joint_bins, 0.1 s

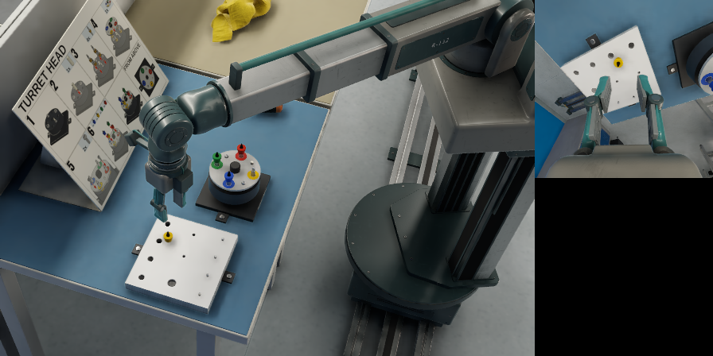R joints -26 93 148 148 0 -93 74, 728 334 920, 0 0 -100, -74 -68 0, 36. Torso joints 622. Camera 725 1187 2065, -13 -62 -78, -99 12 7

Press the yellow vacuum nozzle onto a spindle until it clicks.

128 125 128 128 128 131 128 95 128
